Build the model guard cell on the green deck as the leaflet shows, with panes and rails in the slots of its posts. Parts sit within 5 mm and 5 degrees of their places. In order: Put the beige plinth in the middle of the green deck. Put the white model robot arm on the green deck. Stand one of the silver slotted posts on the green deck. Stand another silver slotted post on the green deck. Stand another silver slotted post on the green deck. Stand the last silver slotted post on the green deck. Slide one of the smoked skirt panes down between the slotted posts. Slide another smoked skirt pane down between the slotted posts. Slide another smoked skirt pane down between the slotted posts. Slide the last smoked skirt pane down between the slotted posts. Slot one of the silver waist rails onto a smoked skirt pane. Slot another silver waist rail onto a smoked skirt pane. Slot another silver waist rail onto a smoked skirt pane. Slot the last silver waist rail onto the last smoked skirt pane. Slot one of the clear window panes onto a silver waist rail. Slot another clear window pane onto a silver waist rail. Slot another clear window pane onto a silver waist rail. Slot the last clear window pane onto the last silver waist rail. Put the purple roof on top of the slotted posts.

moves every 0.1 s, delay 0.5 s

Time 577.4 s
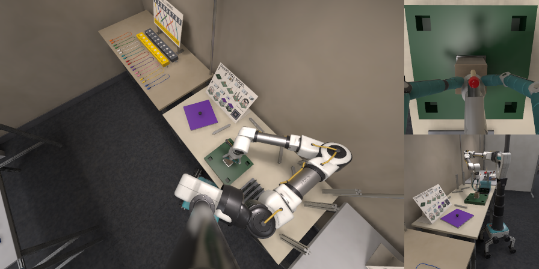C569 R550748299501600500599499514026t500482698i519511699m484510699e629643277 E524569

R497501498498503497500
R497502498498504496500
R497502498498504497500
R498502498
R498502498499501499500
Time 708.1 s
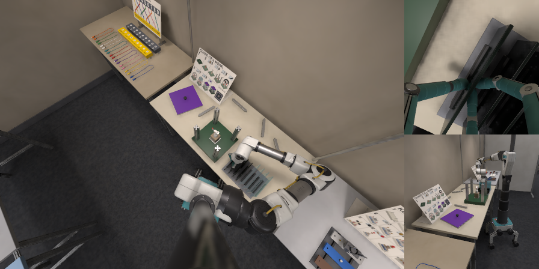C569 R558773297500600500568500427003t500490699i507504699m496504699e635675261 E524569

R499460500
R499449500
R499439499e507467497
R498432499
R498428499m514488493
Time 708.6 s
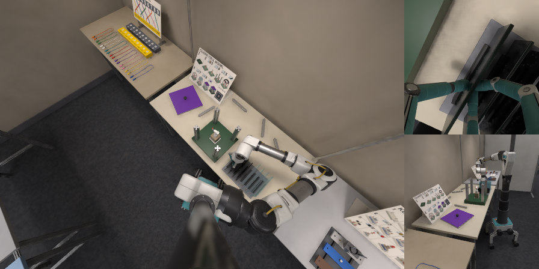C569 R558766297500600500568500427001t500491699i506504698m497504699e636672261 E524569

R497426501
R495426504
R490429509
R484432517e489465521
R477438526e484466530
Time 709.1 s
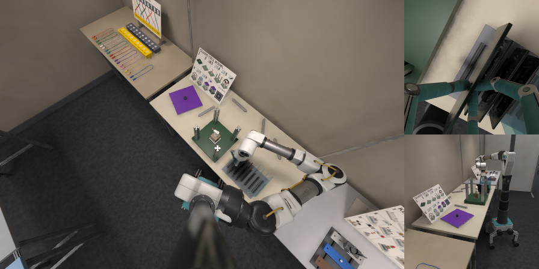C569 R558745297500600501568500427001t500491699i506504698m497504699e638660261 E524569

R470446536
R464456543
R459466549i487491494m513487493
R456475553
R455482555
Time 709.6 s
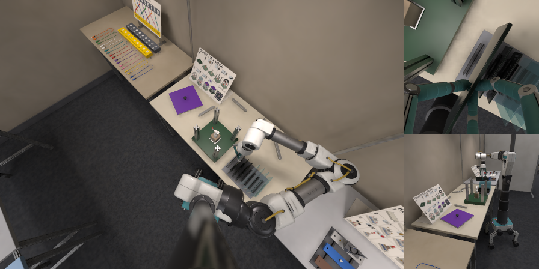C569 R555715302500600500568500427001t500491699i506504698m497504699e635646267 E524569

R454486555
R454488555
R454489555
R454490556
R454492556
